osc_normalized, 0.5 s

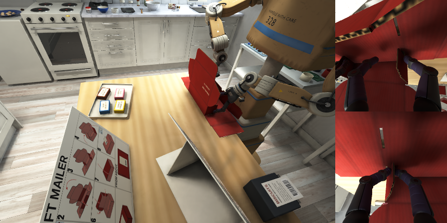R 392 -114 865, 38 -3 -92, 7 100 0, 0, tips 0 -6 145, 0 8 145. L 379 81 877, 47 -26 -84, 29 95 -14, 58, tips 0 38 146, 0 -38 146. Base. Camera 859 628 1465, -25 -67 -70, -96 28 6

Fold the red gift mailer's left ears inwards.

[0.000, 0.005, 0.001, 0.000, 0.000, 0.000, 0.99, 0.000, 0.000, 0.000, 0.000, 0.000, 0.000, -0.264, 0.318, 0.369, -0.014, -0.099, -0.223, 0.06, 0.000, 0.000, 0.000, 0.000, 0.000, 0.000, 0.000, 0.000, 0.000]
